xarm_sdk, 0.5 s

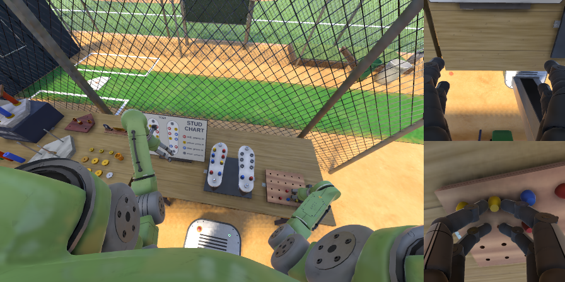R 385 -449 41, 14 -2 -99, 15 99 0, 14, tips 18 -15 147, 18 16 147, -18 14 146, -18 -12 147. L 397 351 286, 0 0 -100, 0 -100 0, 126, tips 18 74 147, 18 -74 147, -18 -74 147, -18 74 147. Base. Camera 103 12 917, 56 10 -82, 18 -98 0
right.set_servo_cartesian([384.8, -449.1, 41.0, 179.9, 8.0, 171.2])
right.set_gripper_position(97)
right.move_thumb(18.4, -14.5, 146.7)
right.move_index(18.4, 15.8, 147.0)
right.move_middle(-18.4, 13.6, 146.2)
right.move_ring(-18.4, -12.2, 146.8)
left.set_servo_cartesian([396.8, 350.7, 286.0, -179.9, 0.0, 0.0])
left.set_gripper_position(850)
left.move_thumb(18.4, 74.0, 146.6)
left.move_index(18.4, -74.1, 146.5)
left.move_middle(-18.4, -74.1, 146.5)
left.move_ring(-18.4, 74.1, 146.5)
base.move(0.0, 0.0, 0.0)

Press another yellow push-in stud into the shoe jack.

right.set_servo_cartesian([384.8, -449.0, 40.7, 179.9, 8.0, 171.2])
right.set_gripper_position(112)
right.move_thumb(18.4, -16.2, 146.3)
right.move_index(18.4, 15.7, 146.4)
right.move_middle(-18.4, 6.3, 146.7)
right.move_ring(-18.4, -4.8, 146.9)
left.set_servo_cartesian([396.8, 350.5, 286.0, -179.9, 0.0, 0.0])
base.move(-0.1, -0.1, 0.0)
